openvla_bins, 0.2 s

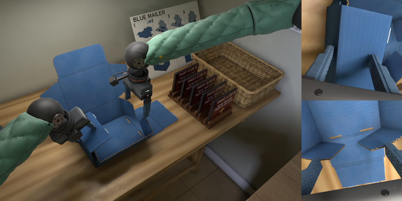R -52 16 919, -7 74 67, -60 -56 56, 104. L -218 106 826, 23 33 91, 78 -63 4, 58. Base. Camera 751, 7 -74 -67

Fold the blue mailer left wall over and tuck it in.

128 128 128 128 129 129 240 128 128 128 128 128 128 134 128 128 128
